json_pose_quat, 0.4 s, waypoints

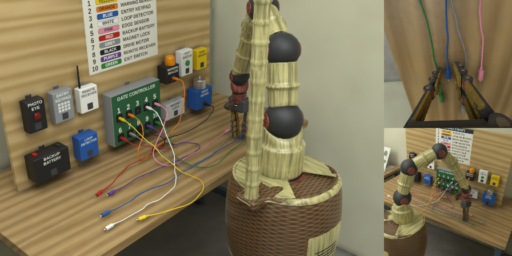R 493 -253 791, 1 -7 -100, 98 17 0, 28. Base. Camera -887 1087 1733, 71 -55 -43, -61 -79 0
{"arm": {"position": [0.493, -0.253, 0.791], "rotation": [0.024, 0.643, 0.766, -0.023], "gripper": 0.028}, "base": [0.000, 0.000, 0.000]}

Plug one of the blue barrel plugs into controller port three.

{"arm": {"position": [0.493, -0.252, 0.780], "rotation": [0.026, 0.642, 0.766, -0.022], "gripper": 0.023}}
